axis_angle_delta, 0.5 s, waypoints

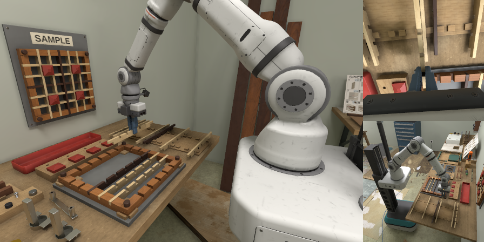R 598 -152 74, 0 -1 -100, -99 14 0, 7. Base. Camera 163 481 361, 31 -90 -31, -94 -33 1

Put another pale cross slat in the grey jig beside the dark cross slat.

position: -4.5 16.2 -0.5; rotation: 0.95 0.30 0.09 0.4; gripper: 0.0
base: 0.0 0.0 0.0
